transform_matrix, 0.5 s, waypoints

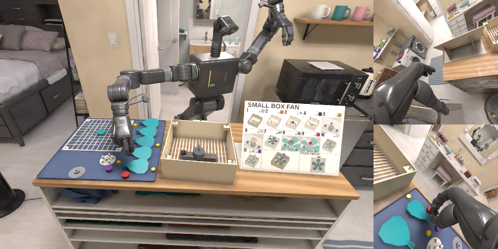R 473 -632 116, 0 0 -100, 99 -14 0, 17, tips 15 29 124, 24 60 125, 6 63 125, -10 42 56, -22 42 51. L 262 239 442, 0 0 -100, -100 0 0, 96, tips 15 12 123, 21 -106 124, 4 -106 125, -13 -107 122, -28 -104 102. Base. Camera 1128 -680 640, -76 35 -55, 40 92 3
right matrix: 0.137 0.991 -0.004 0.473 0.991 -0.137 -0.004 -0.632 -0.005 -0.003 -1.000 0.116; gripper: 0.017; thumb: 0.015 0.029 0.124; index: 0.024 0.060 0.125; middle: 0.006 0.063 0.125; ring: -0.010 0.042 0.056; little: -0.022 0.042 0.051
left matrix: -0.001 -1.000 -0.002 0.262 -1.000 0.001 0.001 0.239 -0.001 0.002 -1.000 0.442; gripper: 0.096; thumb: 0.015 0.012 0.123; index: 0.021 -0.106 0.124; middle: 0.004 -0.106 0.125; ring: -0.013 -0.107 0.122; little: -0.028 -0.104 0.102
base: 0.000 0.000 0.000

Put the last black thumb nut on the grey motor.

right matrix: -0.531 0.847 -0.004 0.500 0.847 0.531 0.002 -0.506 0.004 -0.002 -1.000 0.151; gripper: 0.002; thumb: 0.016 0.042 0.120; index: 0.023 0.054 0.124; middle: 0.006 0.056 0.123; ring: -0.011 0.042 0.056; little: -0.021 0.042 0.050
left matrix: -0.001 -1.000 -0.001 0.262 -1.000 0.001 0.001 0.239 -0.001 0.001 -1.000 0.442
